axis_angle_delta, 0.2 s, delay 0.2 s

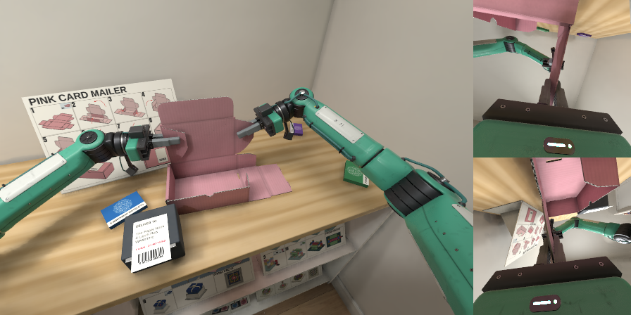R 651 28 160, -33 88 -35, -94 -35 0, 8. L 593 213 169, 28 -96 -3, 96 28 3, 8. Base. Camera 138 5 489, 76 5 -64, 7 -100 0

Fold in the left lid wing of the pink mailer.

right position: 0.4 0.3 -0.2; rotation: -0.09 0.32 0.94 17.7; gripper: 0.5
left position: 0.1 0.0 -0.8; rotation: 0.68 0.55 0.48 1.0; gripper: 0.0
base: 0.0 0.0 0.0
